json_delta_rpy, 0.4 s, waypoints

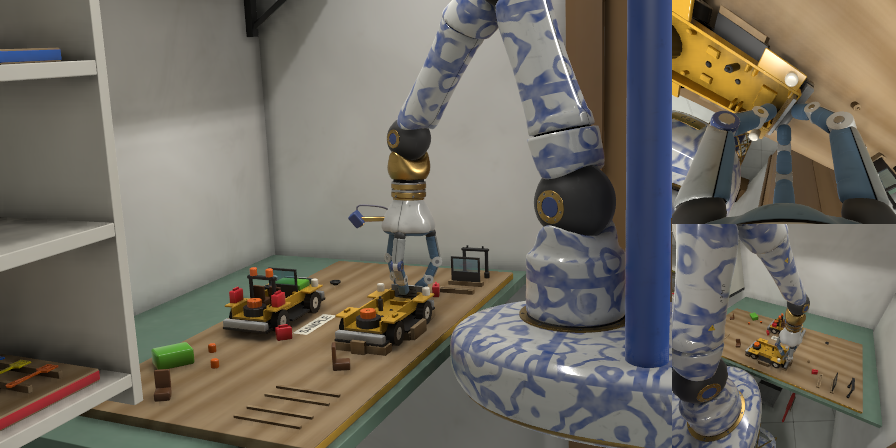R 366 -101 73, 2 8 -100, 2 -100 -8, 21, tips 0 -19 147, 16 9 146, -16 9 146. Base. Camera -203 1212 471, 46 -86 -20, -89 -46 -6

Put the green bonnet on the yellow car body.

{"arm": {"position": {"x": 5.3, "y": 7.6, "z": 25.6}, "rotation": {"roll": 0.0, "pitch": 0.0, "yaw": 1.0}, "grip": 0.31, "thumb": {"thumb_x": 0.0, "thumb_y": -13.3, "thumb_z": 0.0}, "index": {"index_x": 12.2, "index_y": 7.1, "index_z": 0.0}, "middle": {"middle_x": -12.5, "middle_y": 7.2, "middle_z": 0.0}}, "base": {"forward": 0.1, "left": 0.1, "turn_left": 0.0}}
